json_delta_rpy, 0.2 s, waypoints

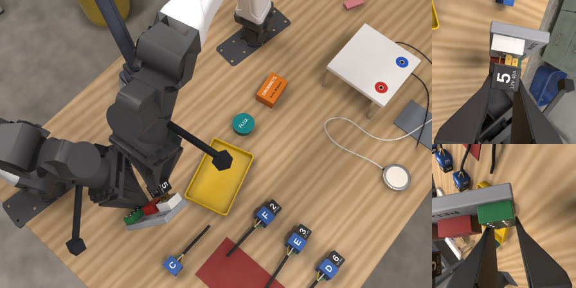R 247 -178 901, 46 56 -70, -45 -53 -72, 25. L 263 -132 988, 16 -48 -86, 16 -85 50, 27. Camera 480 -200 1724, -26 24 -93, 65 76 1

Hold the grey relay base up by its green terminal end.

{"right": {"position": {"x": 0.4, "y": -0.6, "z": 0.1}, "rotation": {"roll": -0.1, "pitch": -0.1, "yaw": -0.2}, "grip": 0.20}, "left": {"position": {"x": 1.4, "y": -0.5, "z": 0.4}, "rotation": {"roll": -0.1, "pitch": 0.0, "yaw": 0.1}, "grip": 0.23}}
